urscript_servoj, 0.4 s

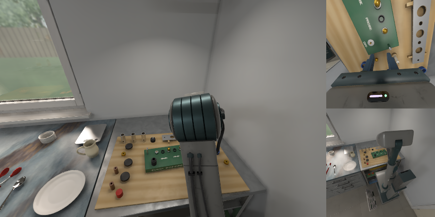R joints -23 22 -45 106 18 59 71, 509 -110 1027, 1 0 -100, 98 -19 1, 36. Torso joints 500. Base. Camera 14 137 1539, 87 -13 -48, -14 -99 0
servoj([-0.3962, 0.3760, -0.7906, 1.8442, 0.3103, 1.0376, 1.2460])
rq_move(172)
set_torso([0.500])
set_base([0.000, 0.000, 0.0000])

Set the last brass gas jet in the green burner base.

servoj([-0.1204, 0.3662, -0.6156, 1.9535, 0.2753, 0.8939, 0.3634])
set_base([0.000, 0.000, 0.0002])
